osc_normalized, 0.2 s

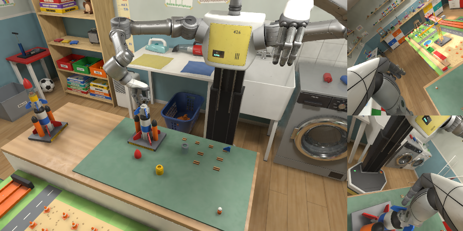R 541 -318 223, 13 11 -99, -64 77 0, 5, tips 16 34 134, 17 66 136, 7 46 78, -11 44 71. L 631 237 595, 0 0 -100, -100 0 0, 104, tips 9 10 133, 25 -112 135, 7 -113 135, -11 -113 131. Base. Camera 1328 197 830, -74 -32 -59, -39 92 -1

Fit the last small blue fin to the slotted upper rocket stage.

[-0.019, -0.018, 0.050, 0.000, 0.000, 0.000, 0.92, 0.000, 0.000, 0.000, 0.000, 0.000, 0.000, 0.000, 0.002, 0.006, 0.000, 0.000, 0.000, 0.000, 0.000, 0.000, 0.000, 0.000, 0.000, -1.00, 0.000, 0.000, 0.000, 0.000, 0.000, 0.000, 0.000, 0.000, 0.000, 0.000, 0.000, 0.000, 0.000, 0.000, 0.000]
